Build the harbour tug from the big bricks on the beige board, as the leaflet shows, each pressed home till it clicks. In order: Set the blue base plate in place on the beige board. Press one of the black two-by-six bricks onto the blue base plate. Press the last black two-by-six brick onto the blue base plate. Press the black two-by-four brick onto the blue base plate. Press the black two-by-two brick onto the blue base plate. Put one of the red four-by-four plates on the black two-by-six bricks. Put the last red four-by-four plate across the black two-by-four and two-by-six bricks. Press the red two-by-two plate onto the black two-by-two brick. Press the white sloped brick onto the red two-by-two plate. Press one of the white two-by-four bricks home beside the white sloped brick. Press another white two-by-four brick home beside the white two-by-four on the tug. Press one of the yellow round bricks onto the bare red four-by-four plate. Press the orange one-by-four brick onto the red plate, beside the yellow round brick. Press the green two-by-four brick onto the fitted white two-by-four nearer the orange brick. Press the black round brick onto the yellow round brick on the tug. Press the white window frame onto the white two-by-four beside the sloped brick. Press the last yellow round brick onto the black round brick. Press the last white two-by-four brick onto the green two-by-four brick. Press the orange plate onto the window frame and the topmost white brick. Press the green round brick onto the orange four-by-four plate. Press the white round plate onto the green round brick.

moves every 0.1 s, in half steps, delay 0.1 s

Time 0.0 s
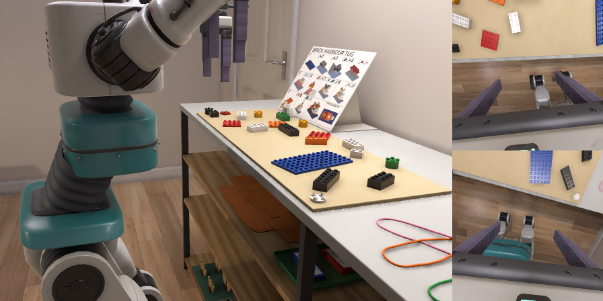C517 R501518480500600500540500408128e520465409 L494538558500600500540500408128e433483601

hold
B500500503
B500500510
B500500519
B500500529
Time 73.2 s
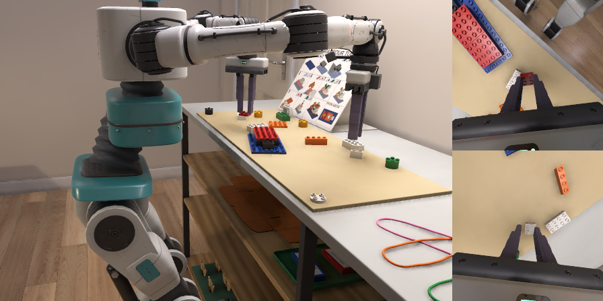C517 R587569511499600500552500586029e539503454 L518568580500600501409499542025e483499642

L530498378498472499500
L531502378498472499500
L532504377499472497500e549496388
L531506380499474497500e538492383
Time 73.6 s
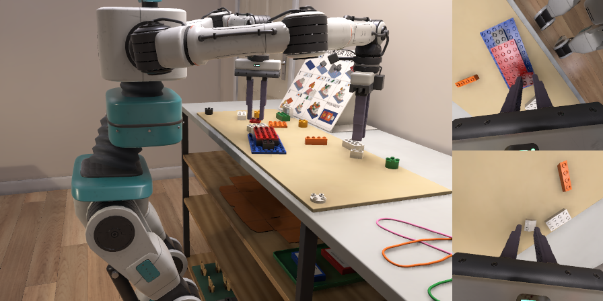C517 R589570511500600500548500588029e539503455 L525567549499600500402499519025e499499619

L525510398499478497500
L521512422498482499500
L514512454498488499500
L507512479
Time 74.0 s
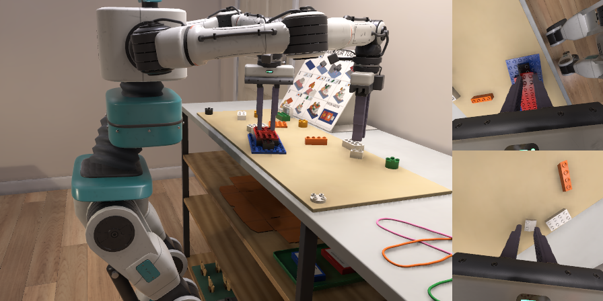C517 R589570510500600500548500588029e539503455 L530569527499600501400499502025e505499597

L503508493499498497500
hold
L500500500500500500500
hold
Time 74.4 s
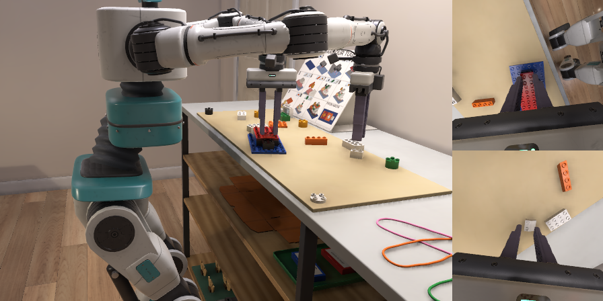C517 R589570511500600500548500588029e539503455 L531571524500600500400500499025e505500594

L500502500
L499508502
L499516502500502500500
L499516502
L499514502
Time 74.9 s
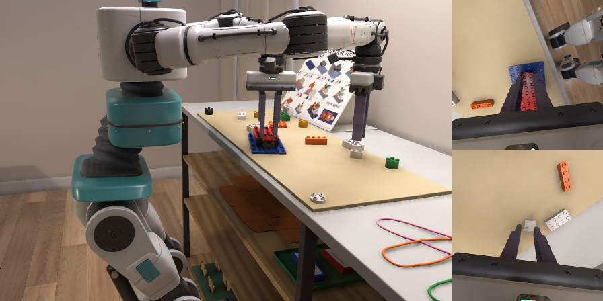C517 R589570511500600500548500588029e539503455 L531573524500600500400500500025e505501594

L500520500
L500526500
L500524500
hold
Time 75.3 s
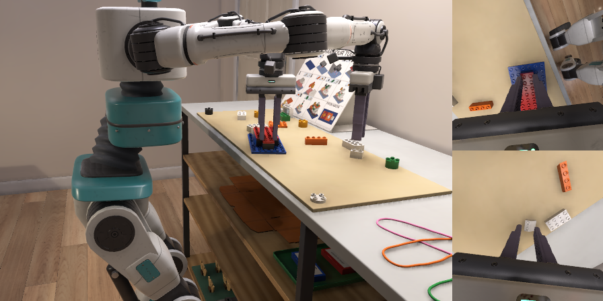C517 R589570511501600500548499588029e539503455 L531575524500600500400500500025e506502594

hold
R502524501500498500500 L500512500
R502544501 L500502500
R501540498499498502500 L500500500
R500524500500498500471 L500500500500500500513
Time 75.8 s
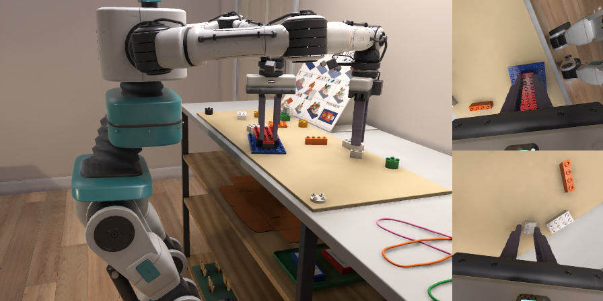C517 R589575511500600500547500588029e539506454 L531575524500600500400500500025e506502594

R500512500
hold
hold
hold
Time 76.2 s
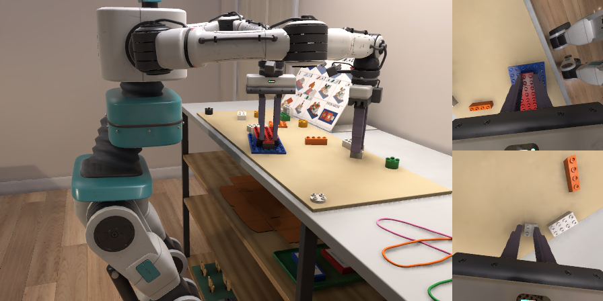C517 R589578511500600500546500589017e539507454 L531575524500600500400500500033e506502595

hold
R499496502500502500500 L499496502
R492480503500512500500 L497478512500496500500e497480507
R482464505500524500500e498478495 L496462529500488500540
